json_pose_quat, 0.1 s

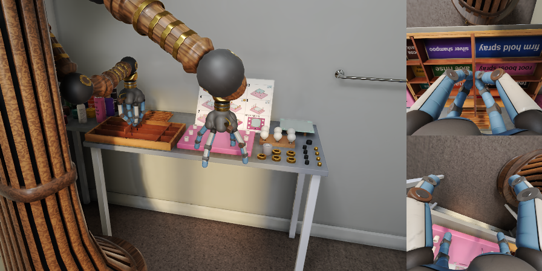R 409 -458 96, 0 0 -100, 0 100 0, 195, tips 0 -110 179, 109 0 179, 0 109 179, -109 0 179. L 476 80 78, -2 -3 -100, -90 44 0, 4, tips 0 12 177, 13 -1 177, 1 -12 177, -12 1 177. Base. Camera -559 -1001 653, 77 50 -40, 55 -84 2
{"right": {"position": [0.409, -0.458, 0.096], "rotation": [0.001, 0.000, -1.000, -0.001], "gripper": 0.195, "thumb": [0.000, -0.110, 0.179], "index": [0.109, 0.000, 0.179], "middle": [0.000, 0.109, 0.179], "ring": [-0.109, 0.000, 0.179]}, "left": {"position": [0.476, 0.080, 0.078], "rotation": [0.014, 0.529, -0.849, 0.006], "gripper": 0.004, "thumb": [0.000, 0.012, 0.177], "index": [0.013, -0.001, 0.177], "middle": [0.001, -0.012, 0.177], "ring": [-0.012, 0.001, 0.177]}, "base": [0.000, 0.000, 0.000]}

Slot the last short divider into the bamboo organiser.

{"right": {"rotation": [0.000, 0.000, -1.000, -0.001]}, "left": {"rotation": [0.014, 0.530, -0.848, 0.006], "gripper": 0.000, "thumb": [0.002, -0.010, 0.161], "index": [-0.020, 0.013, 0.150], "middle": [-0.004, 0.016, 0.157], "ring": [0.016, -0.008, 0.157]}}
